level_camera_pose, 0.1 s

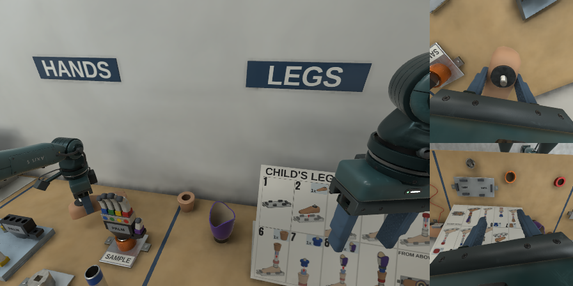R 206 251 185, 0 100 -1, -100 0 -7, 63. L -416 487 486, -2 100 -1, -61 0 79, 53. Base. Camera 569, 0 47 88, 100 0 0
R552563296500600499400500493063 L396622372498600499439500579053 B500500500

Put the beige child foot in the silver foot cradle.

L396606372499600499438500579044
